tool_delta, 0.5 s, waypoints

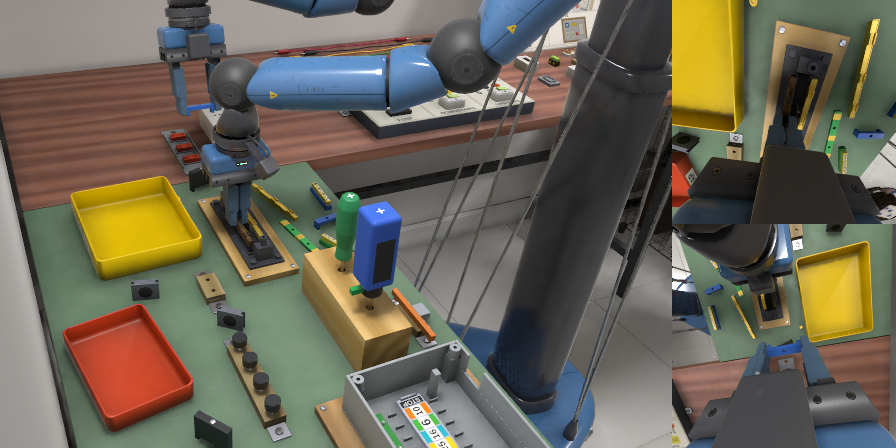R -184 499 1031, 12 97 -23, -90 0 -44, 45. L -110 634 921, 0 100 0, 90 0 44, 7. Base. Camera 684, 4 57 82, 100 -8 0

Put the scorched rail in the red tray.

R500499500500500500490 L457459445506499497493 B500500500
